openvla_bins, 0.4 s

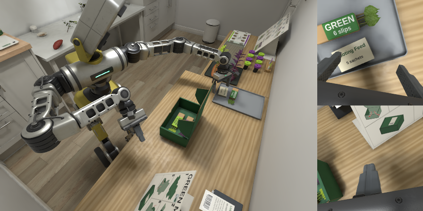R -73 143 698, 38 89 23, -80 45 -40, 0. L 410 -116 1060, 14 75 64, -87 40 -27, 109. Base. Camera 1552, 1 -66 -75

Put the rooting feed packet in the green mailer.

128 128 128 128 128 128 0 146 118 138 109 71 56 252 128 128 128
